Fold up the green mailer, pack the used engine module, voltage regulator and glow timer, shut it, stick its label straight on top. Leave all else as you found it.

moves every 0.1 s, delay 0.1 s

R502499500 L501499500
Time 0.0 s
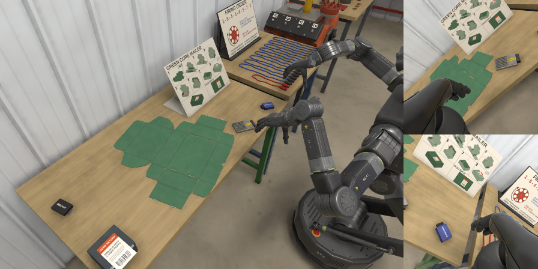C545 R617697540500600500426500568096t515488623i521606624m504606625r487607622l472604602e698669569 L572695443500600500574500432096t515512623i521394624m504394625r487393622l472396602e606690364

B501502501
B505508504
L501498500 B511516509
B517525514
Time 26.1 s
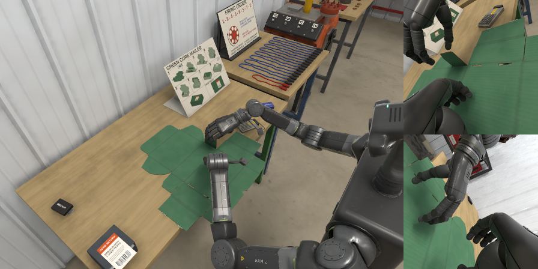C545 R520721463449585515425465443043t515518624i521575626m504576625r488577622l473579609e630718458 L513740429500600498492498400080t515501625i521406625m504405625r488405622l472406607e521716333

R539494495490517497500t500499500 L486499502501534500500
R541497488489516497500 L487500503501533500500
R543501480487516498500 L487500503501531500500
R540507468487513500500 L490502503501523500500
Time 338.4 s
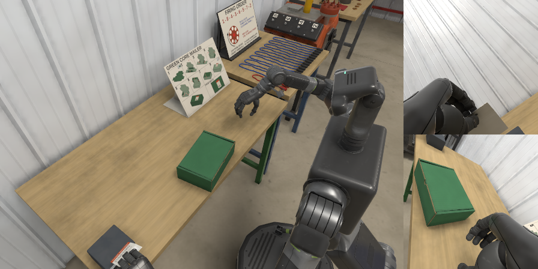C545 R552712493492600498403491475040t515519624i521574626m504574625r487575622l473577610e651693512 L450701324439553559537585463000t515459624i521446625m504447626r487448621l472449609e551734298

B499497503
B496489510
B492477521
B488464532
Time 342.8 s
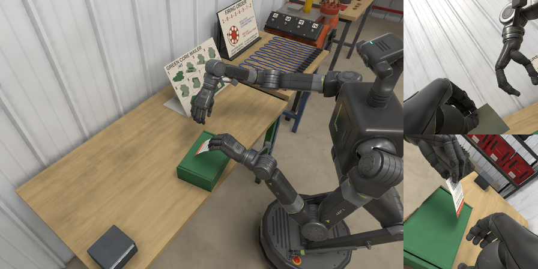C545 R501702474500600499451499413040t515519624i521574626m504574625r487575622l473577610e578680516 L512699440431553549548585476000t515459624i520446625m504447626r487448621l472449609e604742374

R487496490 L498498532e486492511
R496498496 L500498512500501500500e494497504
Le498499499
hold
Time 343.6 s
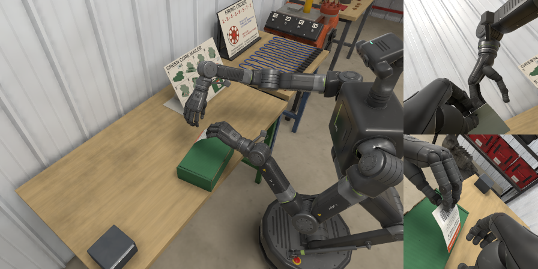C545 R497701471500600499454499411040t515519624i521574626m504574625r487575622l473577610e576676511 L511698451432553551547585475000t515459624i520446625m504447626r487448621l472449609e600741376

hold
L501498499
hold
hold
R498507493 L500512501498500501500e500500491
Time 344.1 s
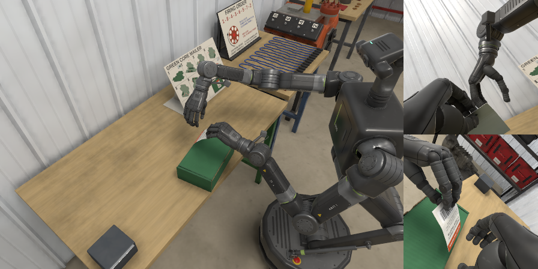C545 R497701471500600499454499411040t515519624i521574626m504574625r487575622l473577610e576676511 L511698450432553551547585476000t515459624i520446625m504447626r487448621l472449609e600740376

R495515487 L499524502496499502500e504501487
R494520483 L499531501496499503500e509504490
R496518484 L502528500497500502500e513506495
R500516485 L507526498498500501500
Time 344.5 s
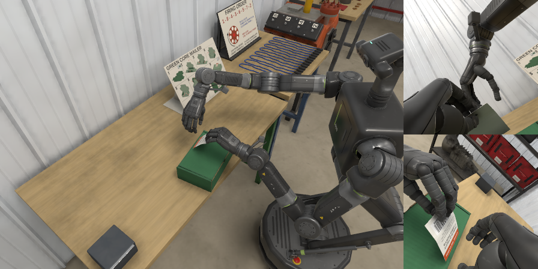C545 R494710464500600499454500411040t515519624i521574626m504574625r487575622l473577610e575678506 L510711450430553547545585471000t515459624i520446625m504447626r487448621l472449609e603742372

R503512486 L511523496
R505510487 L513521494
R506508488 L513518493
R507507491 L511517494
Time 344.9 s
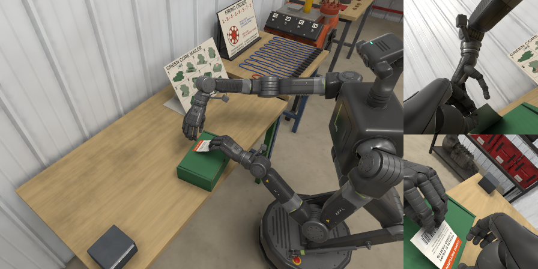C545 R496714459500600499454499411040t515519624i521574626m504574625r487575622l473577610e576682505 L515719448430553547545585471000t514459624i520446625m504447626r487448621l472449609e612745370

R508507494 L509515496
L506509498
R503501499
Lt500497499m500502498
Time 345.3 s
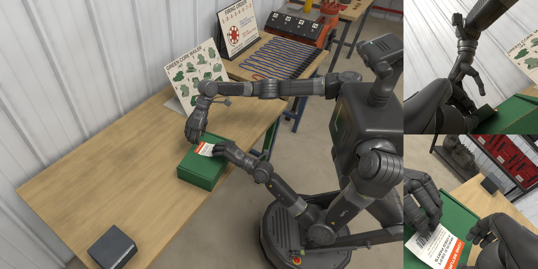C545 R497716458500600499454499411040t515519624i521574626m504574625r487575622l473577610e576685506 L517723447430553547545585471000t514459624i520446625m504447626r487448621l472449609e616747369

hold
R501498500
hold
R501498500
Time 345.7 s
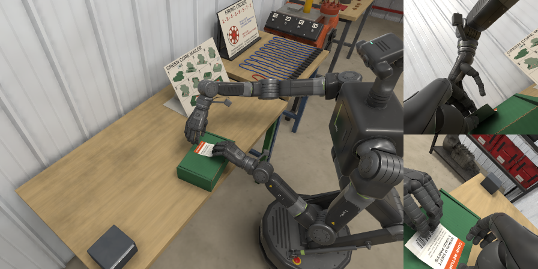C545 R497716458500600499454499411040t515519624i521574626m504574625r487575622l473577610e576685506 L517723447430553547545585471000t514459624i520446625m503447625r487448621l472449609e616747369

R500498501 L501498501
hold
R501498500
hold
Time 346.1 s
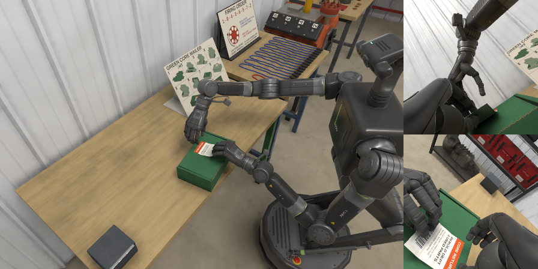C545 R497715458500600499454499411040t515519624i521574626m504574625r487575622l473577610e576685506 L517723447430553547545585471000t514459624i520446625m503447625r487448621l472449609e616747369

hold
R502516500
R503532500
R503533500
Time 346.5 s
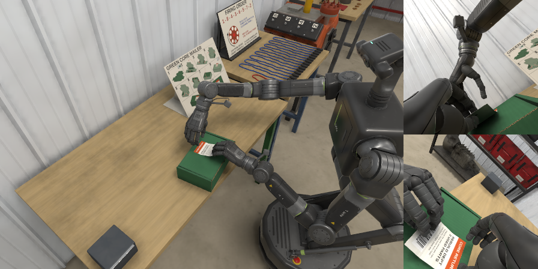C545 R498724458500600499454500411040t515519624i521574626m504574625r487575622l473577610e577688506 L517723447430553547545585471000t514459624i520446625m503447625r487448621l472449609e616747369

R502520500
R501508500
R502504501
R501504501i500501500
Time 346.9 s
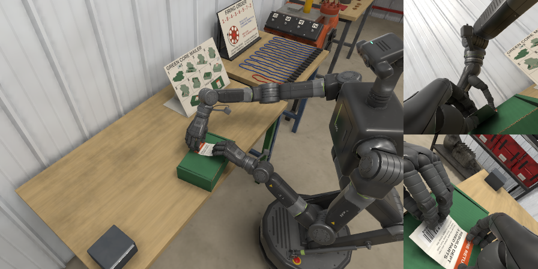C545 R498726457500600499454499411040t515519624i521574626m504574625r487575622l473577610e578691506 L517723447430553547545585471000t514459624i520446625m503447625r487448621l472449609e616747369

Rt500501501
Lt502496499m501501500
Lt501497499m500501500
Lt500499500i500501500
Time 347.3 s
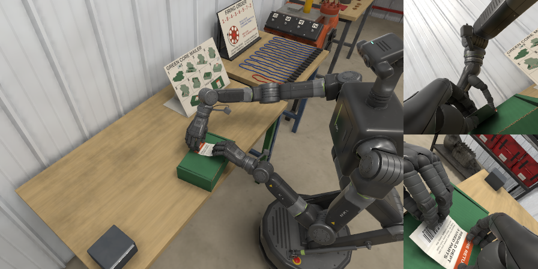C545 R498726457500600500454500411040t515519625i521574626m504574625r487575622l473577610e578690505 L517723447430553547545585471000t514459624i520446625m504447626r487448621l472449609e616747369

L501498501t500501500i500499500m499500500l500499500
Lt500501500i500498500m500498500r500498500l500498500
Lt500502500i500497500m500497500r500497500l500497500
Lt500503500i500497500m500497500r500496500l500497500
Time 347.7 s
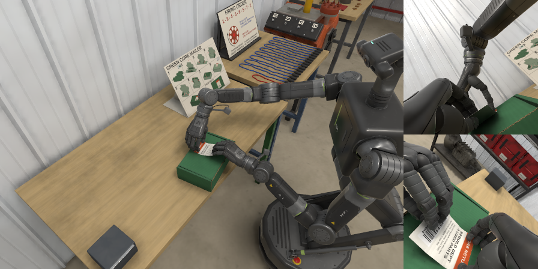C545 R498726458500600500454500411040t515520625i521575626m504574625r487575622l473577610e578690505 L517723448430553547545585471002t513461624i520444625m503445626r487446621l472447609e616747369

Lt501507500i500494500m500493500r500493500l500494500
Lt501507500i500496501r500493500l499493500
Ri500499500 Lt502507500r500495501l500492500
Lm501499500l500494500
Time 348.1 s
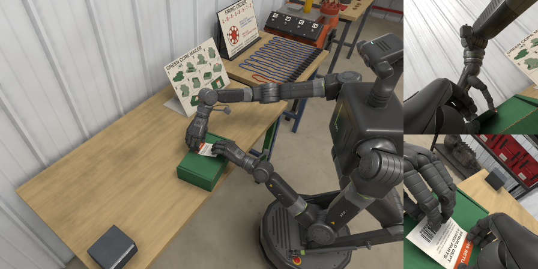C545 R498726458500600500454500411040t515520625i521574626m504574625r487575622l473577610e578690505 L517723448430553547545585471015t514469624i520439626m503438626r487439621l472438609e616747369

Rt500499500 Lt502502500
hold
hold
L502498500t502499500i501499500
L503498499
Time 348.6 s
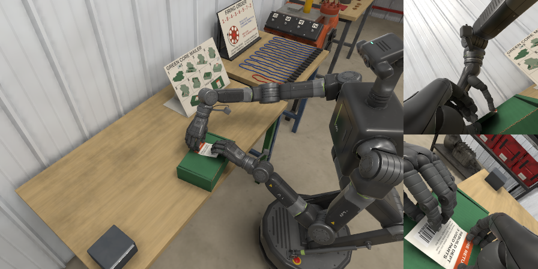C545 R498726457500600500454500411040t515519624i521574626m504574625r487575622l473577610e578690505 L517722448430553547545585471016t515470624i521439626m504439626r487438622l472436609e616747369

Ri501500499 L513498494t502498500
L524497488t502498500
Rt498500500i500501500 L530497484t501498500
L530499483t499499500
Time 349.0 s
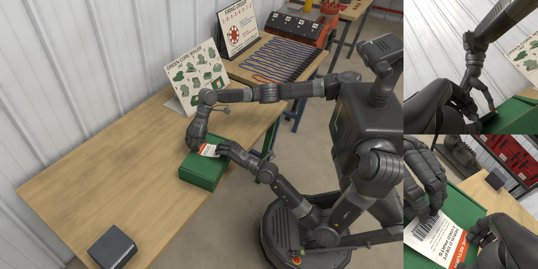C545 R498727457500600500454500411040t516520624i521574625m504574625r487575622l473577610e578691505 L526722443430553547545585471015t517468624i521438626m504439626r487438622l472436609e622748365

Rt498499500 L528503485t498499500
L526509488
L517524496
L507537504
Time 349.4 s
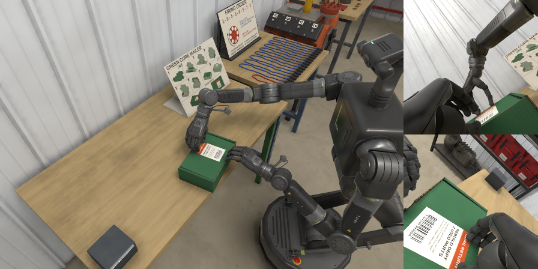C545 R498727457500600500454500411040t515520624i521574625m504574625r487575622l473577610e578691505 L535729439429553547545585471014t515467624i521438626m504439626r487438622l472436609e634748361

Rt498499500 L497534509
L492523509
L493510506
hold
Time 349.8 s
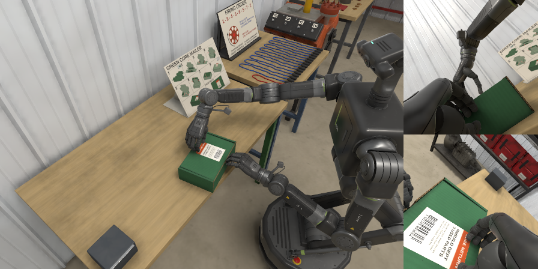C545 R498727457500600500454500411040t514520624i521575625m504574625r487575622l473577610e578691505 L533736442429553547544585471013t515467624i521438626m504440625r487438622l472436609e637749365

L498502501
Lm500498501
R502503500
R508503497t500498501 Lm499497501
R516504493500499500500t502498501
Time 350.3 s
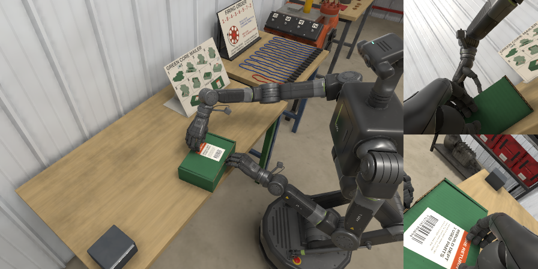C545 R498727457500600500454500411040t512520624i521575625m504574625r487575622l473577610e578692506 L533737442429552547544585471013t515468624i521438626m504440625r487438622l472436609e637749365

R522504490
R523504490t505499501 Lm500496501
R523504490
R522503489t505500500e508511512
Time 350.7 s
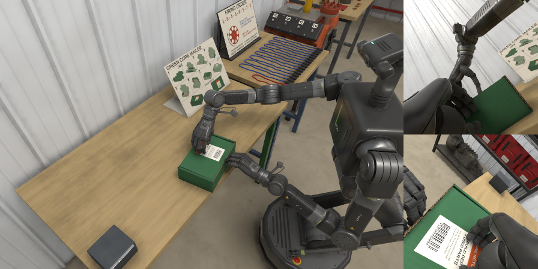C545 R506727453499600500455500411042t513518625i521575625m504574625r487575622l473577610e581697511 L533737442429553547544585471013t515468624i521438626m504440625r487438622l472436609e637749365

R523504489t505501500
R523504489t505501500
R523503490t504501500 Lm499496502
R520501491t502503500i500498500m500498500r500496500l500499500
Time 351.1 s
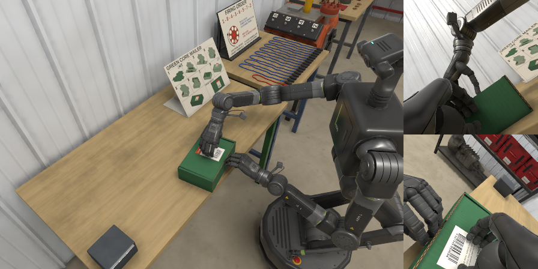C545 R515727449499600500455500411041t515518625i521575625m504574625r487575622l473577610e584701515 L533737442429553547544585471014t515468624i521438626m504439625r487438622l472436609e637749365

R510494496t500509500i500492500m500492500r500491500l500494500
R497486502t499512500i500488500m500489500r500487500l500490500
R483486509t498512500i500488500m500489500r500488500l500490500 Lm500497501
R475493513t500506498i500497499m500498499r500495499l500493500
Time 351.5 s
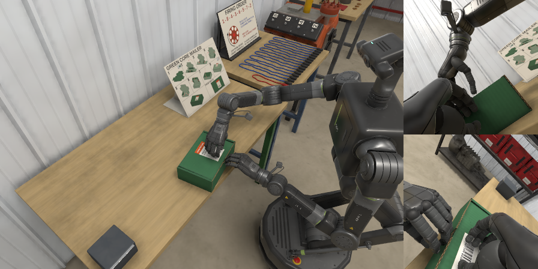C545 R517724448500600500455500411022t516528625i521565625m504565625r487564622l473569610e583699515 L533737442429553547545585471014t515468624i521438626m503438626r487438622l472436609e637749365

R472497515t502522492i499489496m500494498r500496499l500493500 Lm501498501
R472497515t500502500i500497500m500496500
R472499515t499497502i500499501m500497501
R474502514t499492503m500501501 Lm500499500
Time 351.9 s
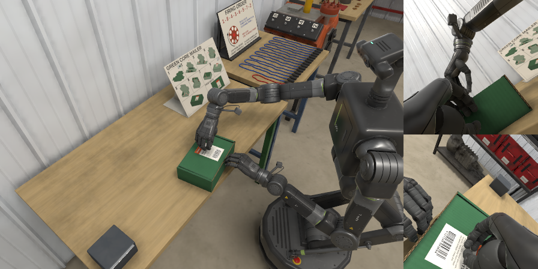C545 R505723454500600500455500411003t516540622i521557624m504559624r487559621l473561610e579693510 L533737442429553547545585471014t515468624i521438626m504438626r487438622l472436609e637749365

R483508509t501512496i500494498m500497499
R495512503t500500501i500499500m500499500
R509510496t501506498i500497499m500498499
R520504492t499493502i500503501m500500501
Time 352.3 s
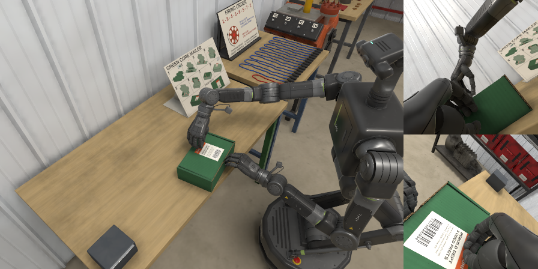C545 R499727457500600499455500411001t515541623i521556624m504558624r487559621l473561610e579693507 L533737442430553547545585471014t515468624i521438626m504438626r487438622l472436609e636749365

R526502488t500494502i500502501m500501501
R528502487t500492503 Lm499500500
R528502487t500494502m500502501e509512513 Lm500501500
R527503487m500500501e508510512
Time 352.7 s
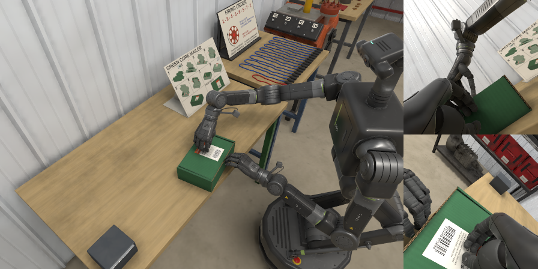C545 R509727452499600500455499411007t514536624i521558625m504558625r487559621l473561610e582699513 L533737442430553547545585471014t515468624i521438626m504438626r487438622l472436609e636749365

R527503487t502496501 L501499500
R526503488m500500499
R518503492t503498500m500500499
Rt504499500
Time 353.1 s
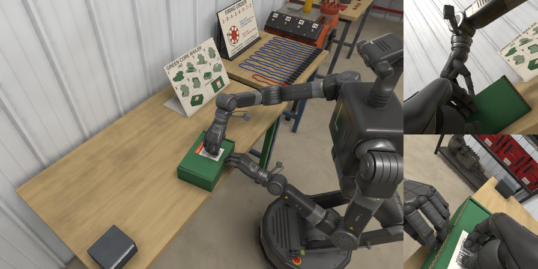C545 R519727447499600500455499411010t513534625i521558625m504558625r487559621l473561610e585702516 L533737442430553547545585471014t515468624i521438626m504438626r487438622l472436609e636749365

hold
hold
R503482504t504496500i500504500m500504500r500504500l500504500 L510491492t500503500i500498500m500498500r500497500l501498500
R507463510500501500500t504489500i500509500m500509500r500510500l501507500 L517483484t500508500i500492500m500492500r500492500l501492500
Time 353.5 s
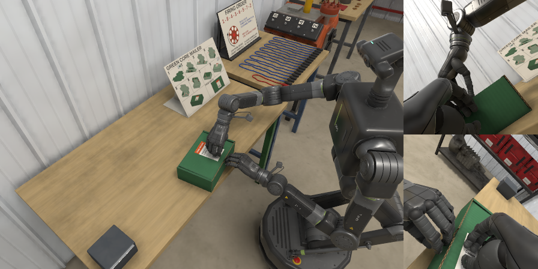C545 R519727447500600500455500411010t515533624i521558625m504558625r487559621l473561610e585701517 L533737442430553547545585471014t515468624i521438626m504438626r487438622l472436609e637749364

R518459521499504501500t500486500i500514500m500514500r500511500l499513500 L510477476t500513500i500487500m500487500r500490500l500487501
R531471531498505501500t498485500i500517500m500516500r500516500l500513500 L497477472t500516500i500484500m500484500r500489500l500486500
R536478537498506501500t498485500i500518500m500517500r500517501l500518499 L489476470t500517500i500484500m500484500r500487500l500486500
R537479538498506500500t499489500i500513500m500513500r500514500l501511500 L487476470r500487500
